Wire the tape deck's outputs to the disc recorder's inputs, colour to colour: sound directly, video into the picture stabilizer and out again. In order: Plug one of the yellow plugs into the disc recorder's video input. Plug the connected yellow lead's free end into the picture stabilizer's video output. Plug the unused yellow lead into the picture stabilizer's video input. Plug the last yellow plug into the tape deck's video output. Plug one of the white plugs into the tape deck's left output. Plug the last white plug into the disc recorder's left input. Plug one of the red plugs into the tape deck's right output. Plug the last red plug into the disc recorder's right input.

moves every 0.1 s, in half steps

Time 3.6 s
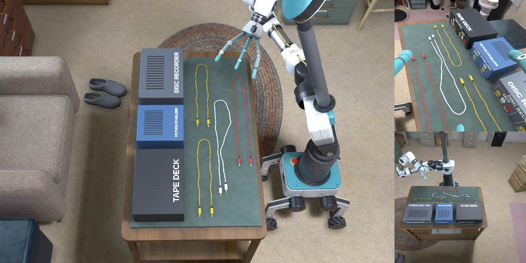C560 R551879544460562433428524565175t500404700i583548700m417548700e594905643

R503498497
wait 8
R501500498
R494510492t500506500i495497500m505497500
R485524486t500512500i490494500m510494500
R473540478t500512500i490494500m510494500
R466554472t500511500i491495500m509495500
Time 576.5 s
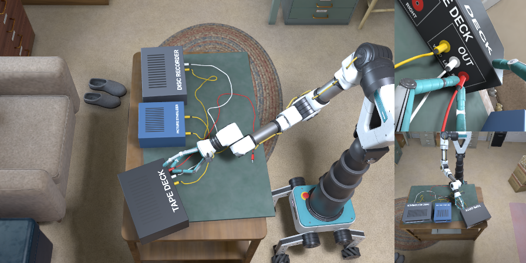C560 R485935452418546466446457573045t500492698i557534700m490507699e628906512

R499514502497502503500t499516494i476490499m518479489
R498516501496502505500i475490499m519478489
R498516499496502507500
hold
R499514502
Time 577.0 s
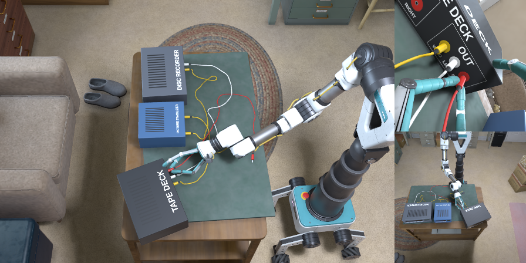C560 R484936451416542466448457574044t500492698i557534700m491506698e629907510

hold
hold
R501510502
hold
R499510502t499518494i472488499m521477488
R498510501498502499500t499518493i471488498m522477487
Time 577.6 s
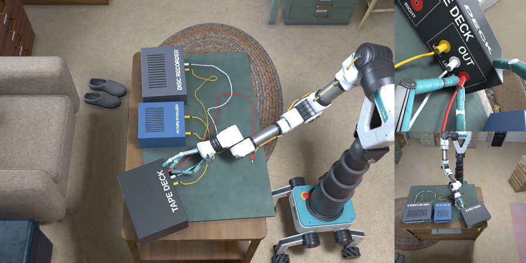C560 R484936451416541466449456574045t500492698i558534700m490506698e630907509

R494512498498502501500t499518493
R492512498497502503500t499518493
R492512498497502503500
hold
hold
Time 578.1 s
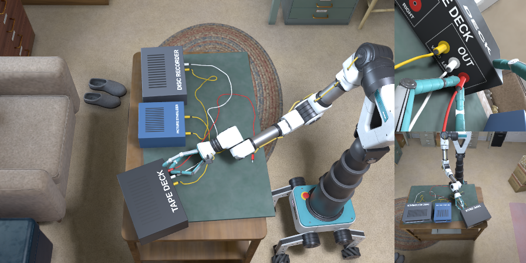C560 R484936451414539466450456575044t500492698i557534699m490505698e630907507

Rt499517494i472488499m523478487
hold
hold
R494512500500500500500
R492512500499500502500
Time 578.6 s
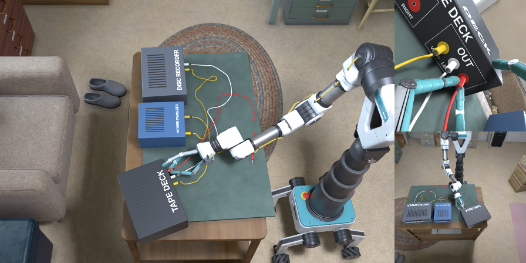C560 R483936451414538465450456575044t500492698i556534699m490505698e630907507

R488512499499500504500t499517494i474489499m524478487
R488512499499500504500
R488512499
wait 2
Rt499517494i476488499m523479487
Rt499517494
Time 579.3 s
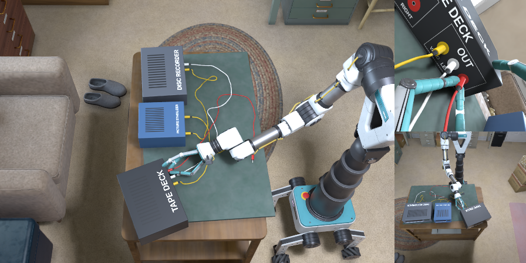C560 R483936451413535465451455575043t500492698i556534699m490505698e631907506

Rt499517494
R492508500t499508497i488494500m512489495
R496506499t500501500i499500500m500500501
R498502499t500499500i501501500m499500500
R502498499t500499500i500501500m498501500
R506492500t500498500i499500501m498501500
